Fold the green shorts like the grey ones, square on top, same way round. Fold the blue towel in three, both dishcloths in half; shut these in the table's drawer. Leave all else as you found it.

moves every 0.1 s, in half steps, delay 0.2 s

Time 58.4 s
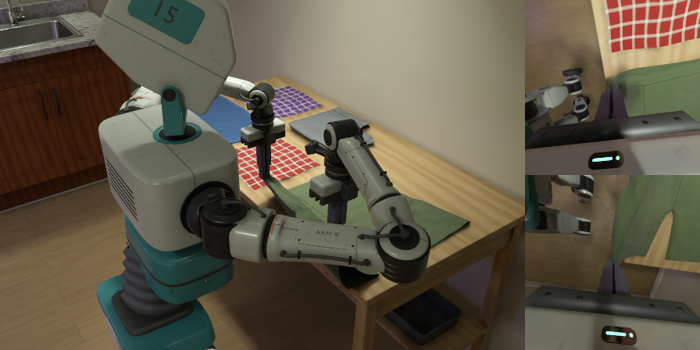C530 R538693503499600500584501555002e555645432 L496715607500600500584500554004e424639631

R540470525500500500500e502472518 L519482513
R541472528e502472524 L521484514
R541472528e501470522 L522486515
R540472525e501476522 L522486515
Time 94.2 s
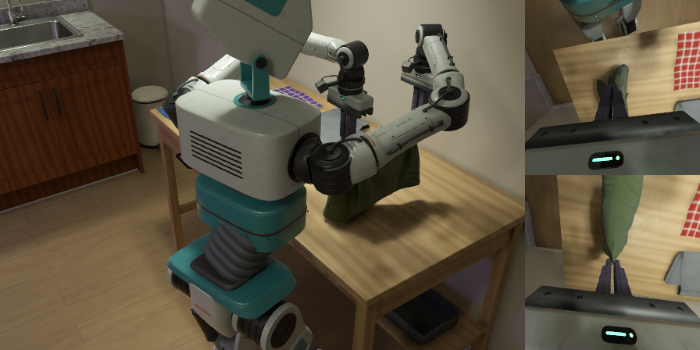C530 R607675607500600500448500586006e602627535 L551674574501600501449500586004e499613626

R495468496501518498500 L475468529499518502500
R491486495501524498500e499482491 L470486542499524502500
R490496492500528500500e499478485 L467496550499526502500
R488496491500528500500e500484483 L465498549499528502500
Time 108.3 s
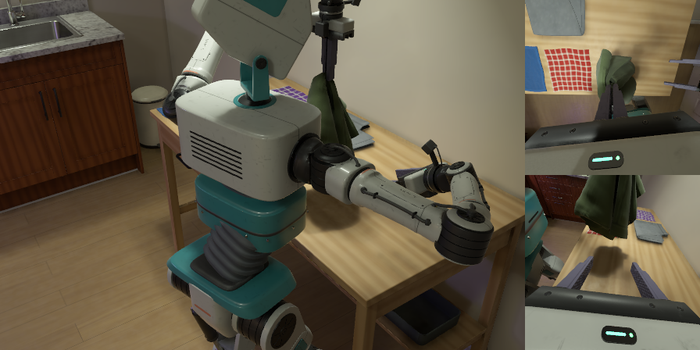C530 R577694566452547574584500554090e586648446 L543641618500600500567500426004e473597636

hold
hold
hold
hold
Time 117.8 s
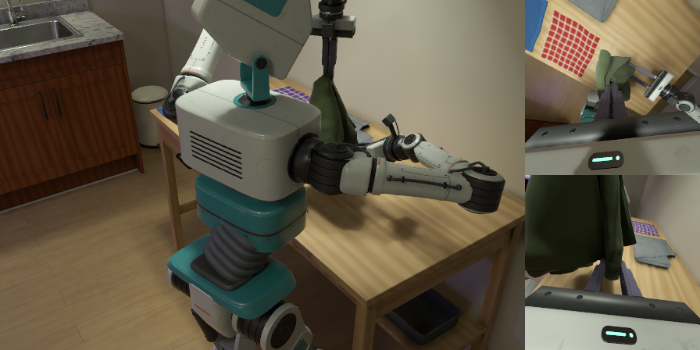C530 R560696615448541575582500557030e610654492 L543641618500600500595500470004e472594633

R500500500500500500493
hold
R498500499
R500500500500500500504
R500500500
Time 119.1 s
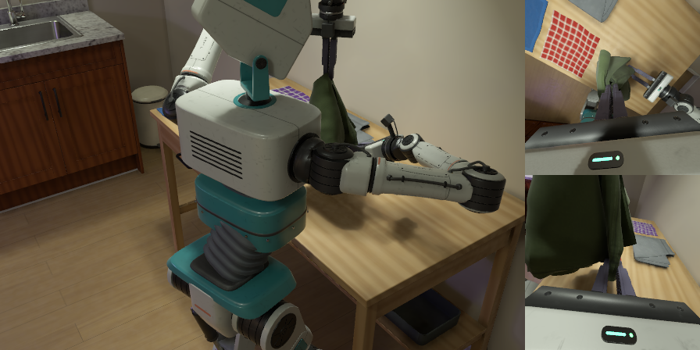C530 R560696614448541575582500557015e610654492 L543641618500600500595500470004e472594633

hold
R498500499500500500495
R497500501500500500495
hold
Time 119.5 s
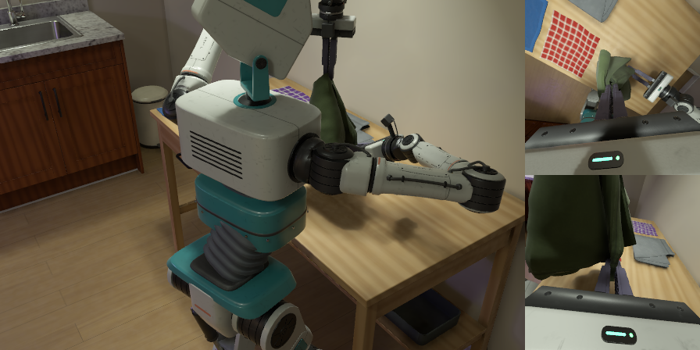C530 R560696615448541575582500557007e610654492 L543641618500600500595500470004e472594633

R500500500
hold
hold
R500498500
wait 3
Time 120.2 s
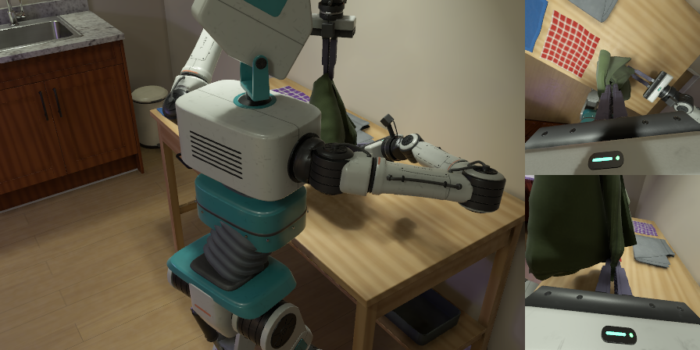C530 R559696615448541575582500557008e610654492 L543641618500600500595500470004e472594633

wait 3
R510492484493500495500e501468492 L500498500500504500500
R522482470486500491500e501448481 L502498501500510500500
R526476463483500488500e496452477 L503498499500512500500
R526478465483500489500 L503500499500512500500
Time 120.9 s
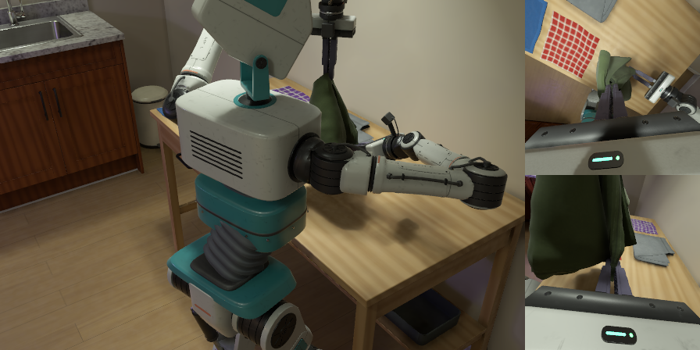C530 R561695612449544574583500556008e610651491 L543641618500600500595500468004e472594633

R526478465483500489500 L503500499500512500500
R526478465483500489500 L502500501500512500500
R519474464483500488500 L502498501500512500500
R514472462483502488500 L503498499500512500500
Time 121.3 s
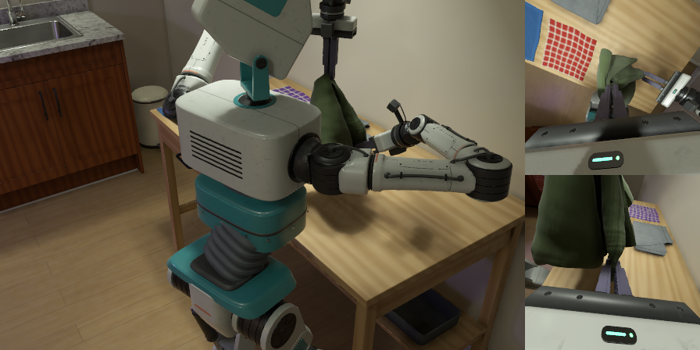C530 R568689604455559567583500556008e608641485 L544642618500600500591500458004e473595634

R512470462483502489500 L503498499500512500500
R509470463483500489500 L503498499500512500500
R511470464483500489500 L502498501500512500500
R511470464483500489500 L502500501500514500500
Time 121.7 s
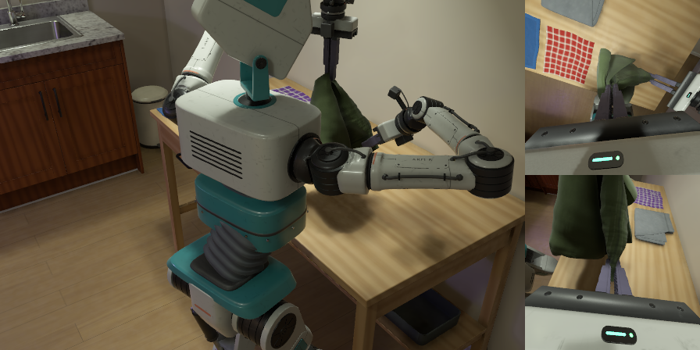C530 R570683595461571559583500555008e607636481 L544641618500600500586500450004e474596634

R505468463483500489500e494470498 L503500499500514500500
R500464464483500489500 L503498499499512502500
R498464465483500489500 L503498499499512502500
R498466465483500489500 L504500499500512500500
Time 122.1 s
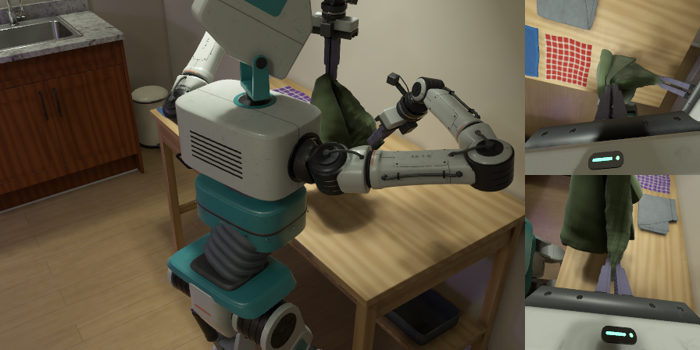C530 R572677588467580550584500555008e606632480 L545641618500600500582500442004e474596634

R498464465483500489500 L504500501500512500500
R500462466483500489500 L502498501500512500500
R501462475483500489500 L503498499500512500500
R504460482483500489500 L503498499500514500500
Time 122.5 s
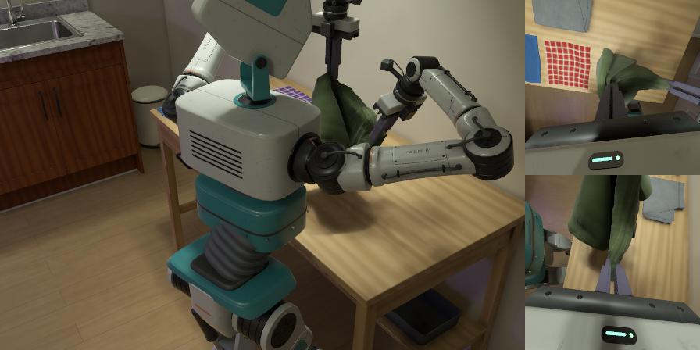C530 R572668580475589538584500554008e605625482 L545641618500600500576500434004e476597634

R507460486483500489500e490456526 L502500501500514500500
R507460486484500490500 L502500501500512500500
R507460486484500490500 L503498499500512500500
R507458486483500489500 L503498499500512500500
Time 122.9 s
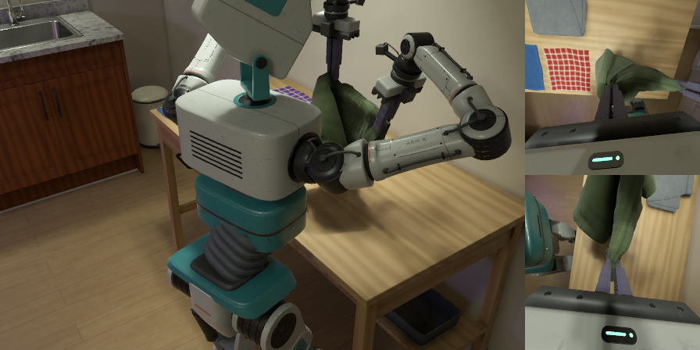C530 R573660576482594528584500554008e604618487 L546641618500600500570500428004e477597634

R508458490483500489500 L502500501500512500500
R506458496483500489500 L502500501500512500500
R505458498483500488500 L502498501500512500500e499498497
R503458497483500488500 L502498501500512500500
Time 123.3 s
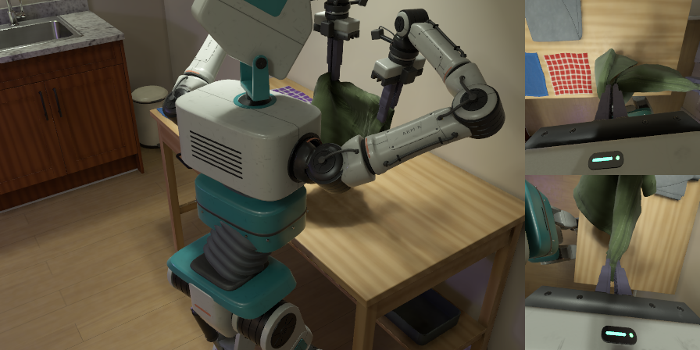C530 R575651574489598516584500554008e601610493 L546641618500600500563500422004e477598634

R503456497483502489500 L503498499500512500500
R503460497484502490500e475464533 L503500499500512500500
R503476499491500495500e483476517 L502500501500508500500
hold
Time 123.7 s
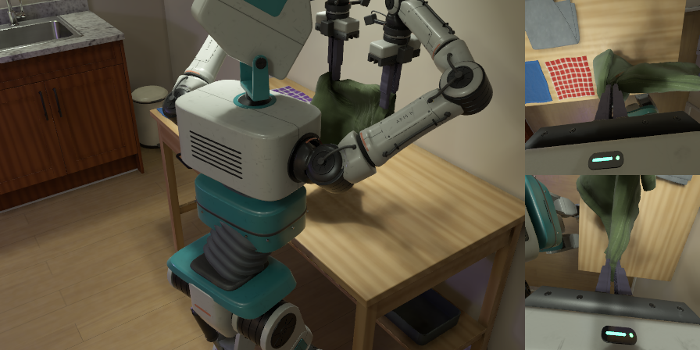C530 R576642573498600502584500554008e597602503 L547641618500600500556500417004e478598634

R501500498500500500500
hold
R500498500
hold
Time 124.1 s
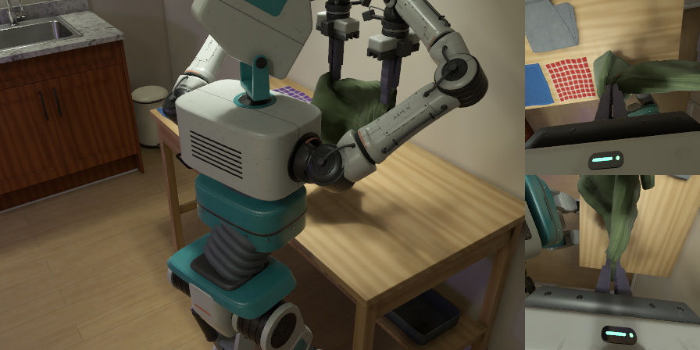C530 R576640573500600500584500554008e594598505 L547641618500600500554500416004e478598634

hold
R500500500
hold
hold
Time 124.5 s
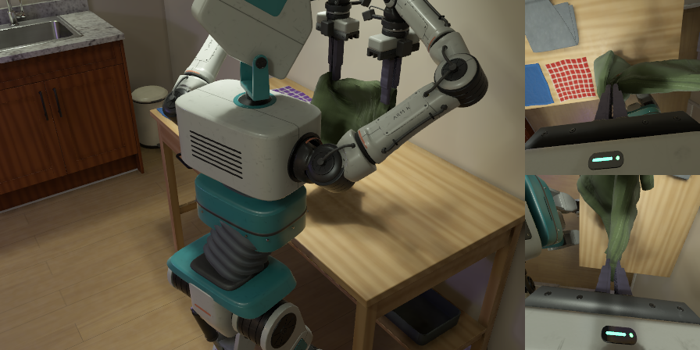C530 R576640573500600500584500554008e594598505 L547641618500600500554500416004e478598634

hold
B500500499
B500500490
B500500474
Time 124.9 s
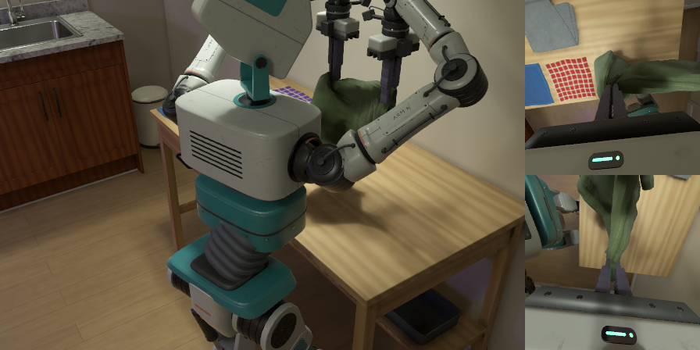C530 R576640573500600500584500554008e594598505 L547641618500600500554500416004e478598634

L501498496 B500500457
R501500496 B500500448
B500500450
L500500500 B500500461
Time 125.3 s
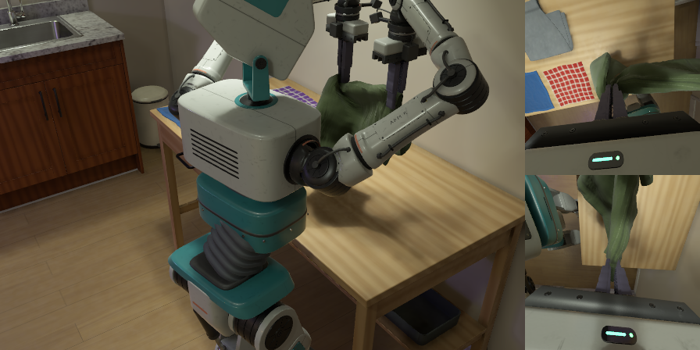C530 R579640564500600500589500546007e592598497 L555641612500600500546500411004e485598634

B500500480
hold
R499498504 L497498503
hold
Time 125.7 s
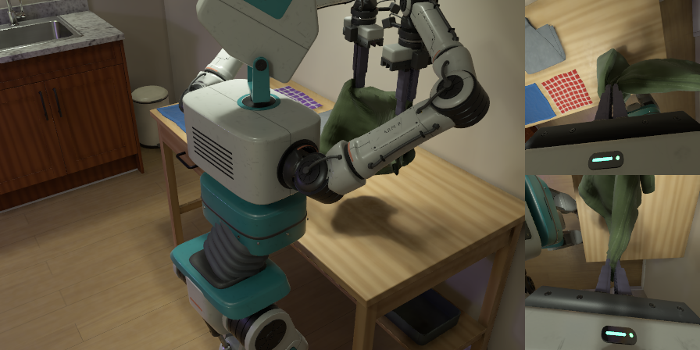C530 R581640554500600500593500537007e587599484 L562641604500600500537501407004e497598632

R500500500
hold
hold
L500500500
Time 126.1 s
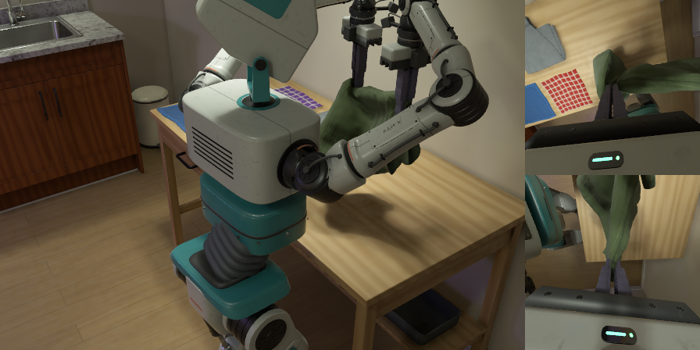C530 R581640555500600500593500537007e587598484 L561641604500600500537500407004e496598633

hold
hold
L500498500
hold
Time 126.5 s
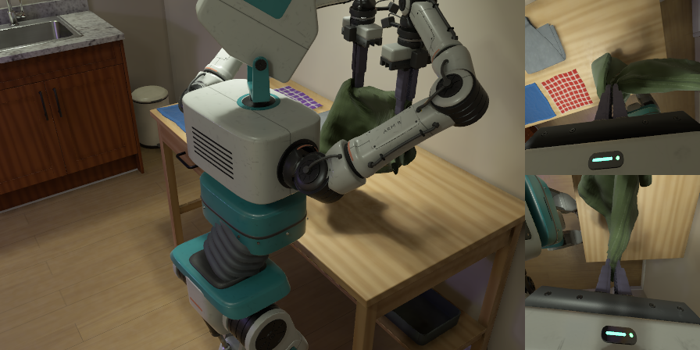C530 R581640555500600500593500537007e587599484 L562641604500600500537500407004e496598633

hold
hold
hold
hold
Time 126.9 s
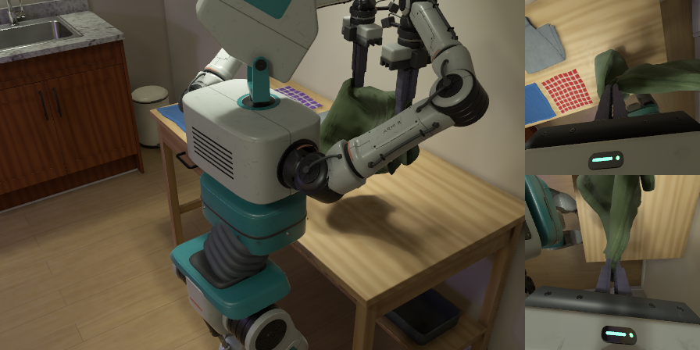C530 R581640555500600500593500537007e587599484 L562641604500600500537500407004e497598633

hold
hold
hold
hold
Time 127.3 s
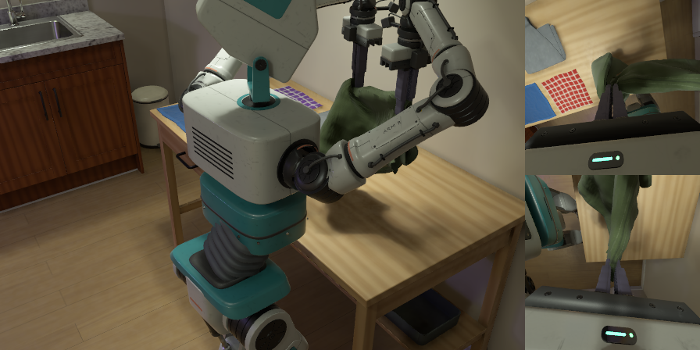C530 R581640555500600500593500537007e587599484 L562641604500600500537500407004e496598633

hold
hold
hold
hold
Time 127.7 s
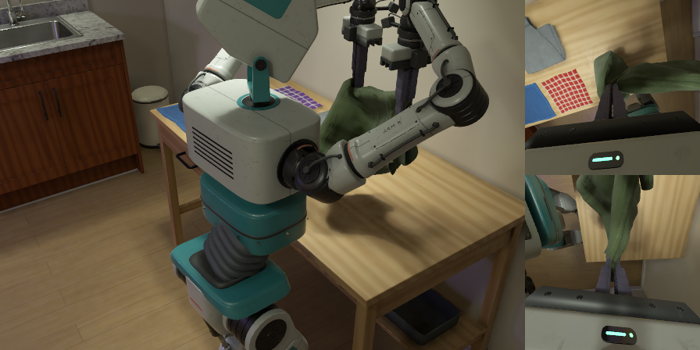C530 R581640555500600500593500537007e587599484 L562641604500600500537500407004e496598633

hold
hold
hold
hold
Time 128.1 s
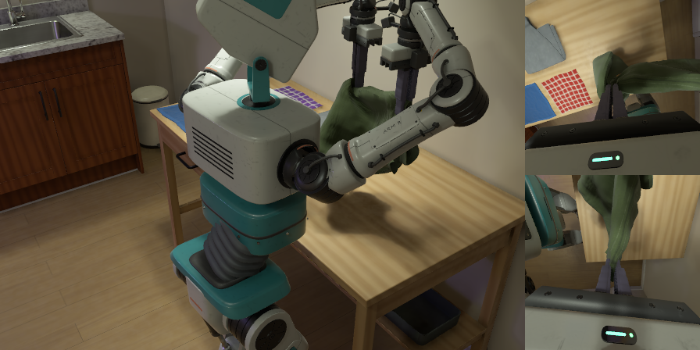C530 R581640555500600500593500537007e587599484 L562641604500600500537500407004e496598633

hold
hold
hold
hold
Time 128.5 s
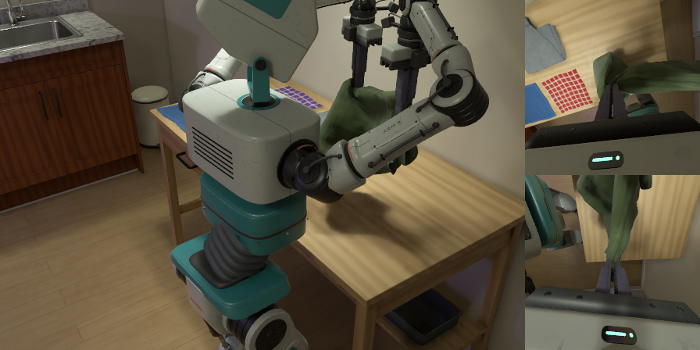C530 R581640555500600500593500537007e587599484 L562641604500600500537500407004e496598633

hold
hold
hold
hold
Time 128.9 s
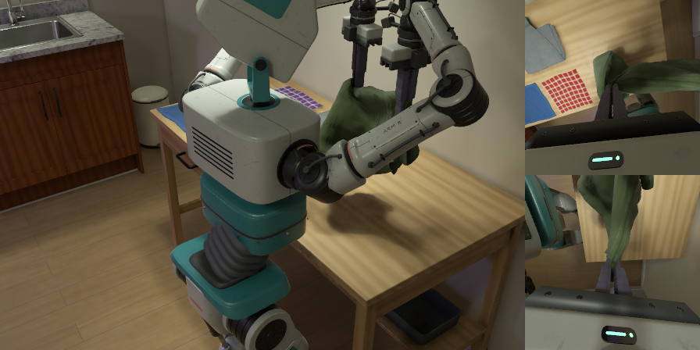C530 R581640555500600500593500537007e587599484 L562641604500600500537500407004e496598633

hold
hold
hold
hold
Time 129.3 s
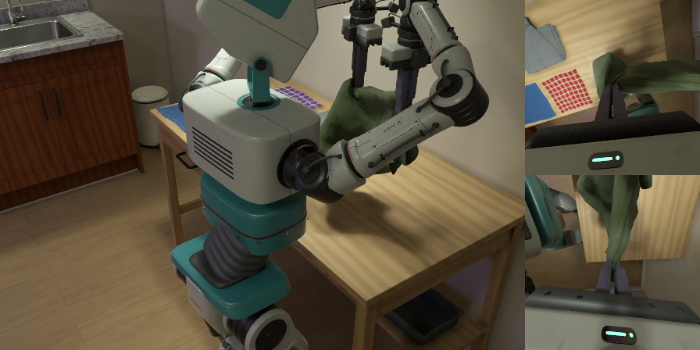C530 R581640555500600500593500537007e587599484 L562641604500600500537500407004e496598633

hold
hold
R481498510500498500500 L478498509500498500500e476490513
R465498521500496500500 L455498518500496500500e451480523
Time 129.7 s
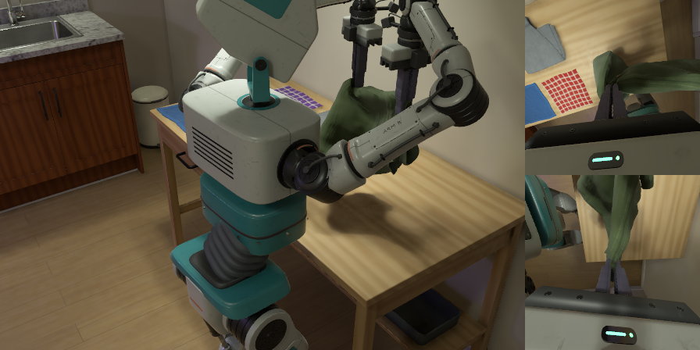C530 R581640555500600500593500537007e587599484 L562641604500600500537500407004e496598633

R454496528500494500500 L445496523500494500500e445484529
R454496528500494500500 L445496523500494500500e451494529
R457498525502494501500 L448496519499496502500e453500530
R459498525502494501500 L448496519499496502500e456500527
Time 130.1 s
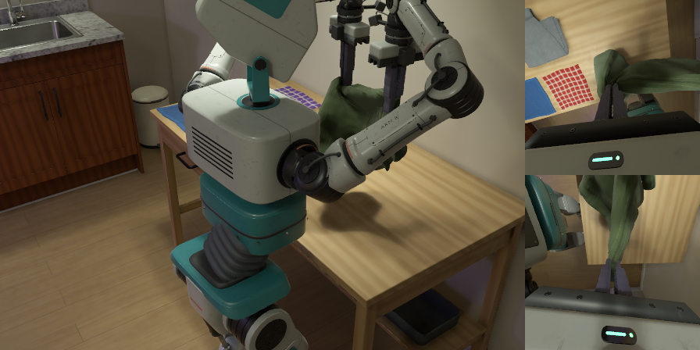C530 R574640559500600500592500540007e586596488 L552641608501600500540500409004e488595637

R457498525500494500500 L448496521499494502500e454502526
R456498527500494500500 L448496521499494502500e453504523
R458496527502494501500 L448496521499494502500e453504523
R459496525501494503500 L448496519
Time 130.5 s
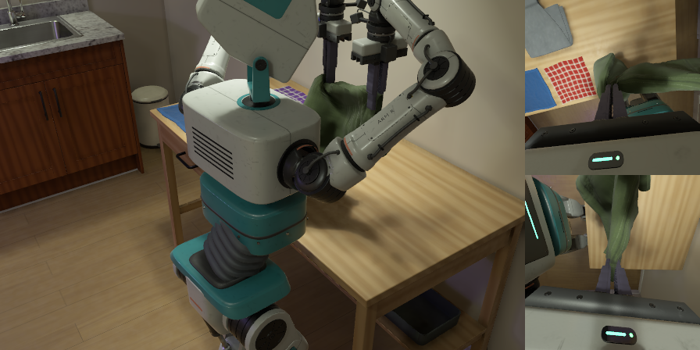C530 R564639564500600500590500544007e583593494 L541640612500600500544500410004e478596643

R457498525499496502500 L448496519500496500500
R457498525500496500500 L448496521500494500500
R456496527502494501500 L447496523499494502500
R457496525502494501500 L448496521499494502500
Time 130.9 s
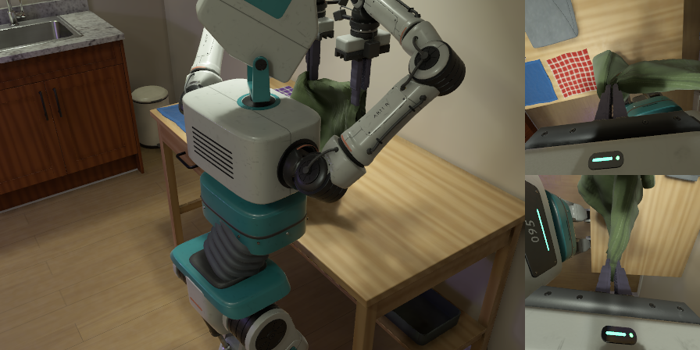C530 R554639571500600500588500548007e579590502 L528640617501600500548500412004e465598649

R459498525500494500500e476486530 L450498520501494503500e452508510
R459498525500494500500e474486531 L450498520502496501500
R457496525500494500500e476488532 L448496521500496500500
R460498524502494501500e479492529 L452498521499494502500
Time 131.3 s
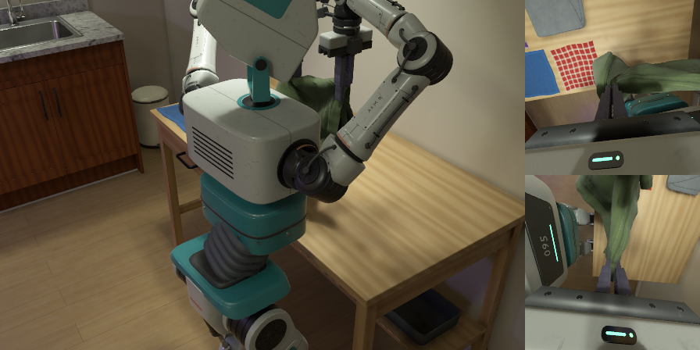C530 R546638576500600500586500551007e576588508 L518639621500600500551500414004e457600652

R479510516 L472510511499496502500
R501524504 L497520501
R511528498499500502500 L510526497
R511528498 L513528498
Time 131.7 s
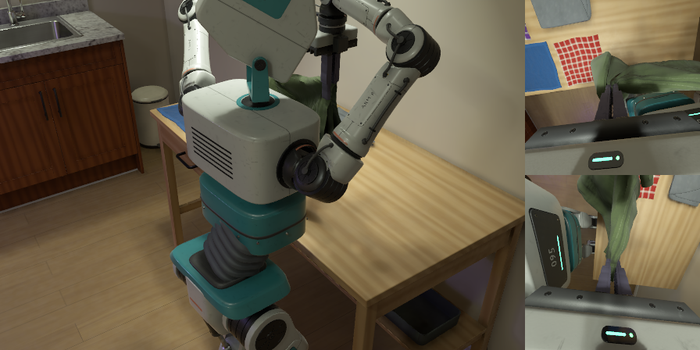C530 R539640580500600500584500554008e572586513 L510641625500600500554500416004e448603654

R520530497499500502500 L522530497
R536532494499500504500 L534530495501500498500
R543532492498500506500 L543532494
R543530494e523518489 L543532492501500498500
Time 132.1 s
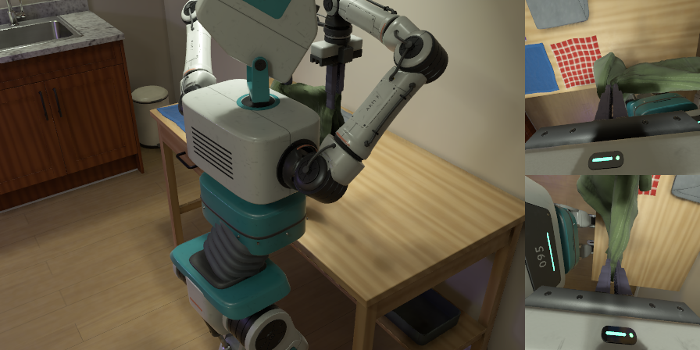C530 R543646579499600499584501554008e576589513 L514647624500600500554500416004e450605655

R540530495497500503500e519516490 L543530494
R541530494497500503500 L540528495
R543532494499500504500 L541530494501500498500e529498496
R543532494499500504500 L543532494e529498496
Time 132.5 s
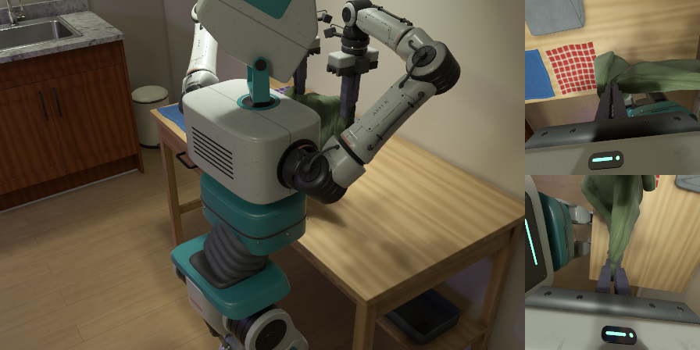C530 R552653578495600497584506554008e581594510 L524654623501600500554500416004e457605655

R541530494497500503500 L543530494501500496500
R540530495497500503500 L541530494
R540532495499500504500 L538532495
R538534495499500504500 L538532495
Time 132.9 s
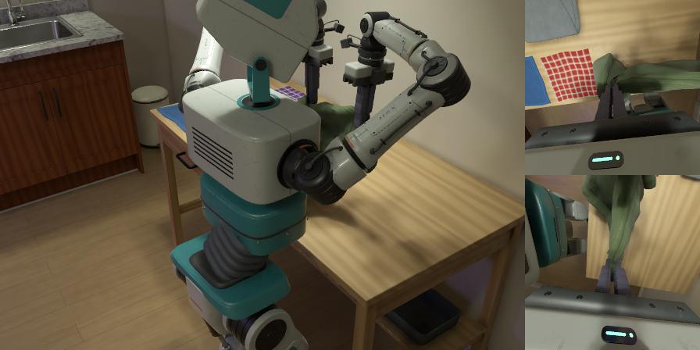C530 R562660577492600495584509554008e587599508 L533661622502600501554500416004e464605655

R536534494 L538532495501500498500
R538534495497500501500 L536534496
R538532495497500503500e512516496 L536534494501500498500
R536532494499500504500 L538532495
